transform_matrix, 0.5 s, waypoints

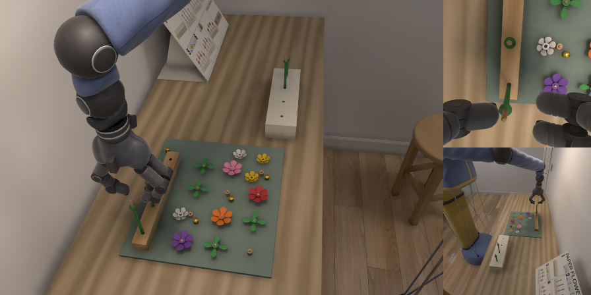R 825 188 173, -2 0 -100, -98 -21 2, 32, tips 0 -28 159, 15 26 160, -15 26 160. Base. Camera 427 575 817, 31 -63 -71, -92 -39 -6
matrix: 0.212 -0.977 -0.015 0.825 -0.977 -0.212 -0.005 0.188 0.001 0.016 -1.000 0.173; gripper: 0.032; thumb: 0.000 -0.028 0.159; index: 0.015 0.026 0.160; middle: -0.015 0.026 0.160
base: 0.000 0.000 0.000

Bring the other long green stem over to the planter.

matrix: 0.212 -0.977 -0.005 0.833 -0.977 -0.212 0.000 0.215 -0.001 0.005 -1.000 0.173; thumb: 0.000 -0.029 0.159
